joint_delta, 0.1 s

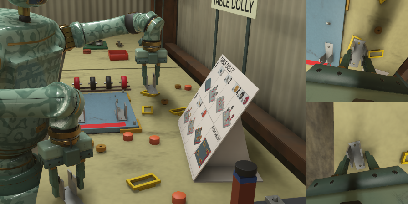R joints 104 67 -89 95 -126 109 -151, 535 -411 27, 0 0 -100, 60 80 0, 49. L joints 119 42 -92 104 140 -117 41, 523 194 121, 0 1 -100, 87 50 0, 34. Torso joints 188. Base. Camera 954 -1043 495, -30 89 -33, 94 33 2

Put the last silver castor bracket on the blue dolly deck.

R501499500500500501500463 L501500500500501499500490 B500500500
